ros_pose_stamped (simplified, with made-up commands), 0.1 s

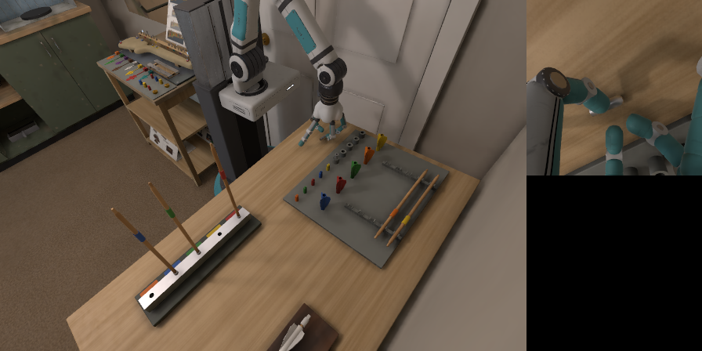R 446 -7 20, -1 0 -100, 100 -5 -1, 25, tips 0 -21 133, 108 -35 133, 12 16 133, -12 16 133, -107 -35 135. Base. Camera 837 -693 718, -49 42 -76, 74 66 -11
pose: {position: {x: 0.4460, y: -0.0072, z: 0.0205}, orientation: {x: -0.726, y: -0.688, z: 0.001, w: 0.004}}
gripper: {position: 0.0246}
thumb: {thumb_x: 0.0000, thumb_y: -0.0206, thumb_z: 0.1328}
index: {index_x: 0.1079, index_y: -0.0352, index_z: 0.1332}
middle: {middle_x: 0.0121, middle_y: 0.0160, middle_z: 0.1326}
ring: {ring_x: -0.0118, ring_y: 0.0165, ring_z: 0.1326}
little: {little_x: -0.1068, little_y: -0.0348, little_z: 0.1347}
base: {forward: 0.0000, left: 0.0000, turn_left: 0.000}

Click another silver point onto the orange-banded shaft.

pose: {position: {x: 0.4466, y: -0.0075, z: 0.0207}, orientation: {x: -0.726, y: -0.687, z: 0.001, w: 0.003}}
gripper: {position: 0.0248}
thumb: {thumb_x: 0.0000, thumb_y: -0.0212, thumb_z: 0.1328}
index: {index_x: 0.1125, index_y: -0.0365, index_z: 0.1293}
middle: {middle_x: 0.0120, middle_y: 0.0158, middle_z: 0.1327}
ring: {ring_x: -0.0118, ring_y: 0.0164, ring_z: 0.1325}
little: {little_x: -0.1108, little_y: -0.0358, little_z: 0.1317}
base: {forward: -0.0002, left: 0.0001, turn_left: 0.001}
